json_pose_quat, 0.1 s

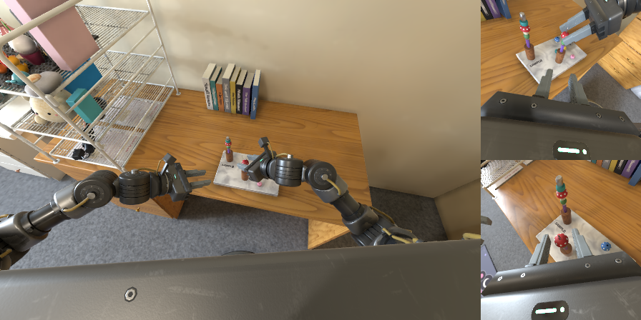R 489 -45 884, 58 52 -63, 67 -75 0, 42. L 420 99 906, 36 -77 -53, -90 -43 0, 32. Camera 120 -4 1469, 54 -3 -84, -6 -100 0
{"right": {"position": [0.489, -0.045, 0.884], "rotation": [0.154, -0.842, -0.322, -0.405], "gripper": 0.042}, "left": {"position": [0.420, 0.099, 0.906], "rotation": [0.259, 0.740, -0.466, 0.409], "gripper": 0.032}}

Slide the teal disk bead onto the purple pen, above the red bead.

{"right": {"position": [0.481, -0.053, 0.890]}}
